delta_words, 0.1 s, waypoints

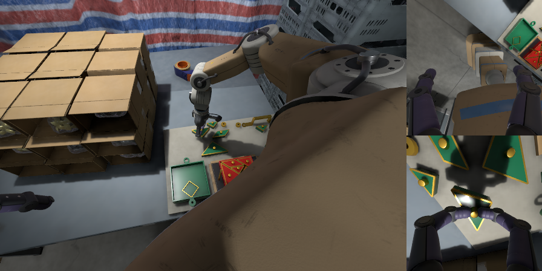R -8 648 458, -1 100 1, -31 1 -95, 8, tips 0 -12 129, 0 12 130. L -263 227 -9, 0 100 0, 67 0 74, 126, tips 0 75 146, 0 -74 147. Base. Head -48 56. Camera 729, 0 83 56, 100 0 0

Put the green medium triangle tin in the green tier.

R left 16 up 24 near 50 cw 9 close 8t500505497i500491496 L right 0 tipaway 0 B500500500 E504499
